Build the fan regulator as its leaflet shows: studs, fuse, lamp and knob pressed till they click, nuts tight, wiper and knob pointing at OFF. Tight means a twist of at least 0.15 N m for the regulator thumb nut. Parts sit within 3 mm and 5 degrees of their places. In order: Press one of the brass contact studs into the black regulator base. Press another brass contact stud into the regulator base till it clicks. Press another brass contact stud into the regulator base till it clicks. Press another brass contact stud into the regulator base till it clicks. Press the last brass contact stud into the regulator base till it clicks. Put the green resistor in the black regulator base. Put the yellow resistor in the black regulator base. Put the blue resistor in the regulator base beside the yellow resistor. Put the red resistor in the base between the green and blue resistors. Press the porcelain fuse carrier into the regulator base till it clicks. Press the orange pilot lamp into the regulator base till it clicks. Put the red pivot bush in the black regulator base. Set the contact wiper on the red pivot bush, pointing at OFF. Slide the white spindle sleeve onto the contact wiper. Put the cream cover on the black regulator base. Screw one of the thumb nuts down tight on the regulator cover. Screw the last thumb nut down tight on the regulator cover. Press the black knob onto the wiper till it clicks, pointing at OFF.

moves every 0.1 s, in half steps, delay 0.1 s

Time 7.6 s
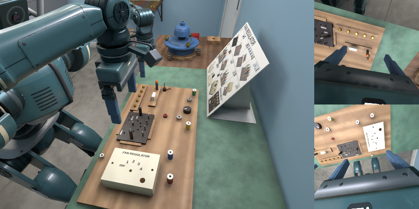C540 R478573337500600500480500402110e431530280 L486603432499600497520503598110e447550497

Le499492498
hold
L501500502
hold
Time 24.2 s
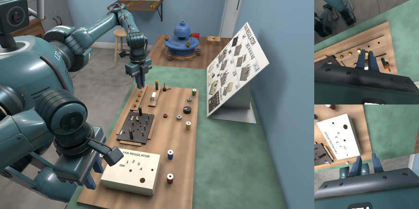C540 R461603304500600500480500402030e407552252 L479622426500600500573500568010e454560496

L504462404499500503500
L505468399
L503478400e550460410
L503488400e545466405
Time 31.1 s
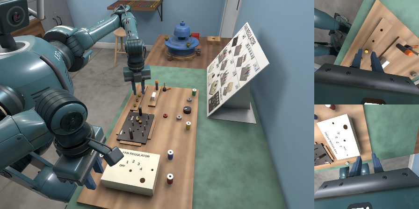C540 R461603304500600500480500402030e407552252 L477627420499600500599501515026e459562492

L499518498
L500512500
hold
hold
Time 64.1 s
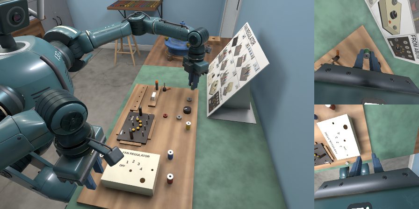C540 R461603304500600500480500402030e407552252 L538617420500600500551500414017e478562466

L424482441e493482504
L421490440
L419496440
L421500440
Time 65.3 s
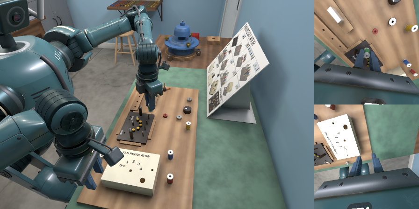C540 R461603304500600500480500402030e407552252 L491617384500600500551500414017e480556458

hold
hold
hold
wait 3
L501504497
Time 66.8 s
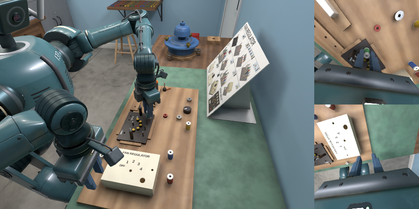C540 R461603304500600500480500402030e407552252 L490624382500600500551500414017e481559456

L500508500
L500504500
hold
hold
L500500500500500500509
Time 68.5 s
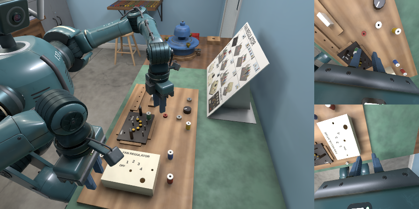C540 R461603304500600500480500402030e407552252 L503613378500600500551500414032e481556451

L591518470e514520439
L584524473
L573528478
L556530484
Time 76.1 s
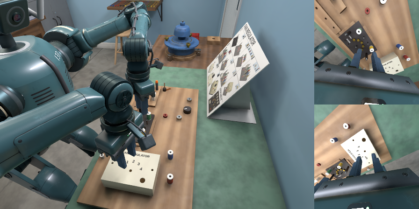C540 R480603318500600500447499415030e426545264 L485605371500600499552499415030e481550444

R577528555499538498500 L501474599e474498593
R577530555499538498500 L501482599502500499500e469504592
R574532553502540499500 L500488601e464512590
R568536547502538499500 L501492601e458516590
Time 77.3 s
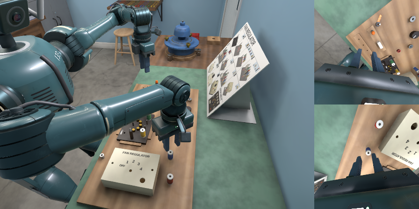C540 R509619338499600500412499453030e452552292 L485602430500600499552500414030e454561496

hold
L501502502
hold
hold
hold
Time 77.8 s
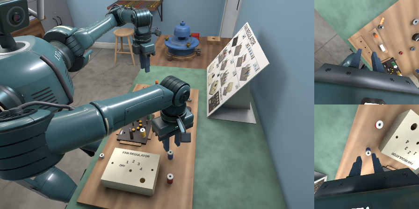C540 R509619338500600500412500453030e452552292 L485603433500600500552500414030e451563498

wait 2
R496510495
R493520492
R495532491
R498538494
R499536498
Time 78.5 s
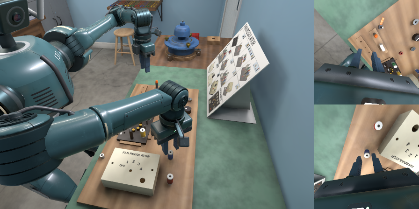C540 R508623337500600500412500453030e452553290 L485603433500600500552500414030e451563498

R498526501
R498514501
R500504500499498498500
hold
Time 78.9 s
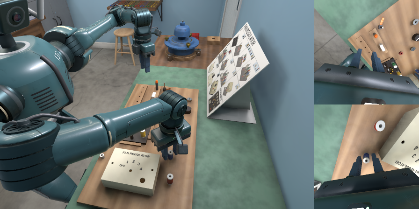C540 R508629337499600500412499453030e453556290 L485603433500600500552500414030e451563498

R500498500500500500484
hold
hold
hold
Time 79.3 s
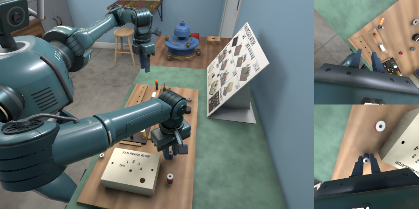C540 R508629336500600500412500452017e453556290 L485603433500600500552500414030e451563498

R500498500
R500486500
R499470504
R487452519
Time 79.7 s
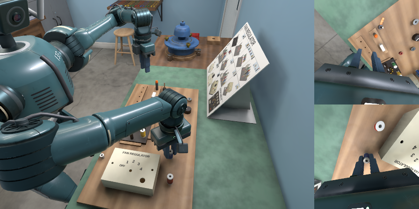C540 R508627337500600500412500452017e452555290 L485603433500600500552500414030e451563498

R472444537e490462509
R457444556e490456516
R447452568e492458521
R440466579e497466528
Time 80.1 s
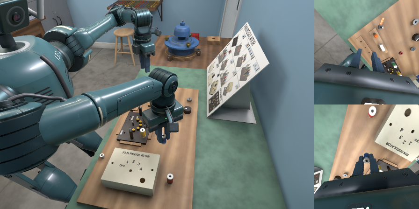C540 R501615346500600500412500452017e451548292 L485603433500600500552500414030e451563498

R438482579e500474532
R442502574e504484532
R451518562e508494531
R469530542e509504522
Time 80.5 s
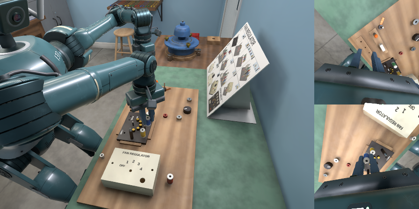C540 R488613362500600499412500452017e451542299 L485603433500600500552500414030e451563498

R485532520
R496522506502500499500
hold
hold
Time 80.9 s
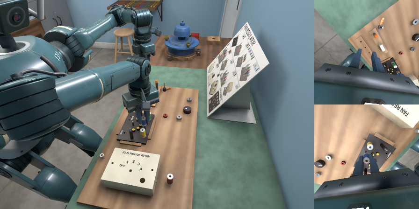C540 R485618366501600500412501452017e452543302 L485603433500600500552500414030e451563498

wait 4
R503506501
R505512503
R503514501
R500512500
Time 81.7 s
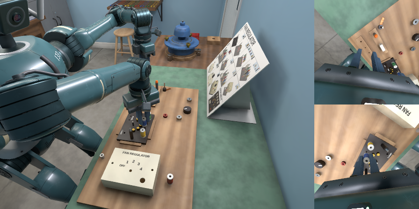C540 R486619366501600500412501452017e453544302 L485603433500600500552500414030e451563498

R500516500
R500520500
R500522500
R500520500
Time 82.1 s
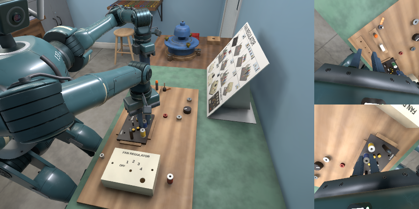C540 R486623366501600500412501452017e454546302 L485603433500600500552500414030e451563498

R500514500
R500508500
hold
hold
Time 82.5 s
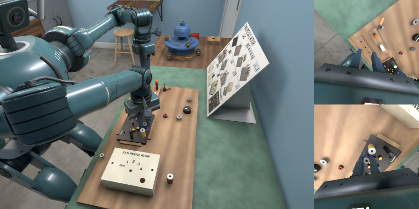C540 R486626366501600500412501452017e454547303 L485603433500600500552500414030e451563498

R500500500
hold
R500500500500500500510
R500500500500500500507
hold
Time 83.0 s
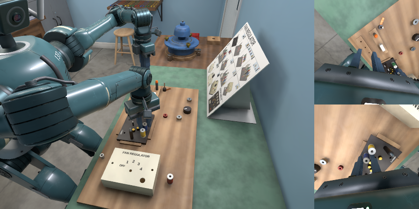C540 R486626366501600500412501452024e454547303 L485603433500600500552500414030e451563498

hold
R500498500
R500482500
R500462500500500500508
R500440500
R503428495
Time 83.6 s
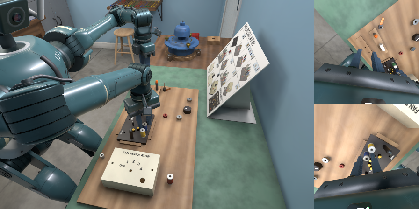C540 R486622366501600500412501452029e454546302 L485603433500600500552500414030e451563498

R515438463e479474475
R530460431e477486457
R538486410
R540504403
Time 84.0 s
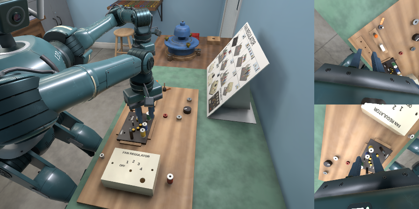C540 R489610359501600500412501452032e449541297 L485603433500600500552500414030e451563498

R539514401
R540516403498500501500
R540522403
R540526405
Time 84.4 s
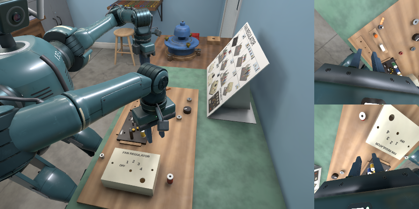C540 R497612338500600500412500452032e446546285 L485603433500600500552500414030e451563498

R535530415e491522473
R531532429e494518481
R521532449
R513528470
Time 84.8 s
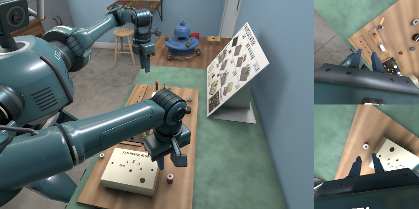C540 R504617321500600500412500452032e444551279 L485603433500600500552500414030e451563498

R504516488
R501506497
hold
hold
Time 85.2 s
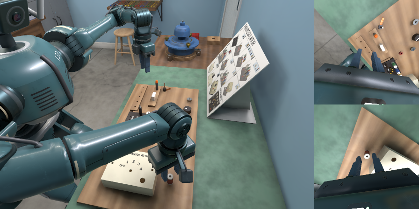C540 R507622316500600500412500452032e444553278 L485603433500600500552500414030e451563498

hold
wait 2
R498514501
R496528501500502500500
R498534501
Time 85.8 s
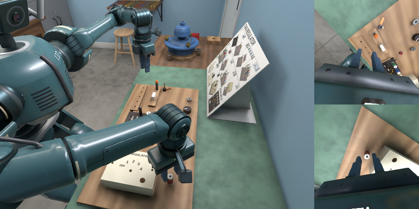C540 R507623316500600500412500452032e444553278 L485603433500600500552500414030e451563498

R500528500
R500518500
hold
hold
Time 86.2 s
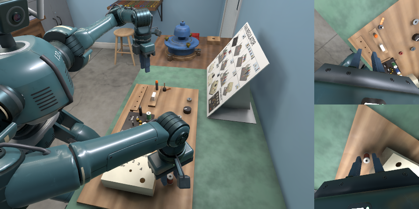C540 R506629316500600500412500453032e445556277 L485603433500600500552500414030e451563498

R500500500500500500482
hold
hold
hold
R500496500
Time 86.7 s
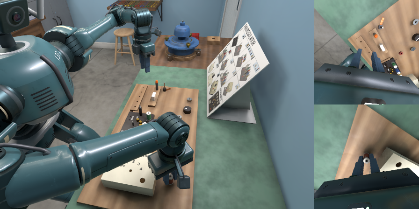C540 R506629316500600500412500453018e445556277 L485603433500600500552500414030e451563498

R499484503
R499466509
R493450523
R485440545
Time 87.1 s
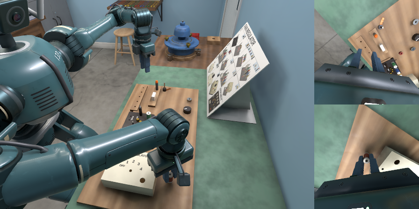C540 R506626316500600500412500453017e445555278 L485603433500600500552500414030e451563498

R478442566
R473450585e508462537
R470464594e512466544
R469474599e516474547
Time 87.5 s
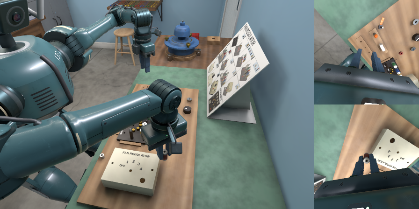C540 R502613330500600500412500453017e445548283 L485603433500600500552500414030e451563498

R467484599e519480551
R468490601e520484554
R468500601e522490560
R467510599e521494563
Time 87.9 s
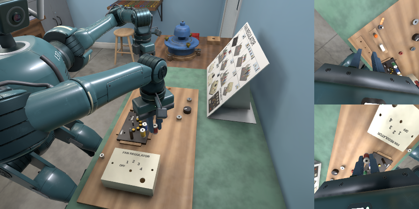C540 R495609351500600499412500453017e449543294 L485603433500600500552500414030e451563498

R471522590e520500561
R476530575
R485534549
R492532526
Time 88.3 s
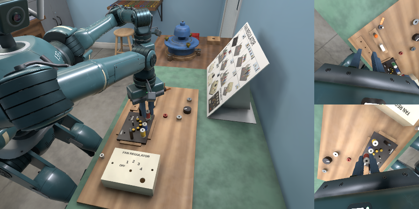C540 R489613370500600499412500453017e453542307 L485603433500600500552500414030e451563498

R497520509
hold
hold
hold
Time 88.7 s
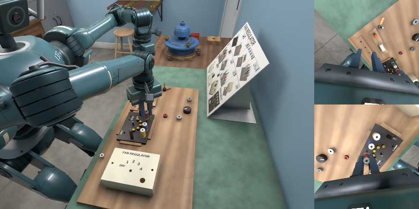C540 R488618374500600499412500453017e455544310 L485603433500600500552500414030e451563498

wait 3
R499508498
R499516498
R499516498
R500512500
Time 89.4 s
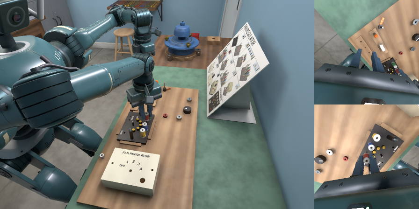C540 R488620373500600499412500453017e455545309 L485603433500600500552500414030e451563498

R500514500
R500520500
R500522500
R498520501
